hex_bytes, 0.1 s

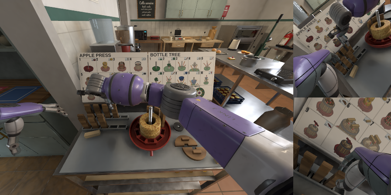R -197 386 421, -1 100 -1, 1 1 100, 22, tips 15 28 124, 24 65 126, 6 66 125, -10 40 66. L -338 287 189, 0 100 0, -30 0 -95, 96, tips 15 24 116, 21 -118 116, 4 -118 118, -13 -119 114. Base. Head -12 38. Camera 517, 0 61 79, 100 0 0

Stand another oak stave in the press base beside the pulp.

800800800800800800C6E8008008008007E98008007F3801800800800800800800800800800000800800800800800800800800800800800800800800800800800
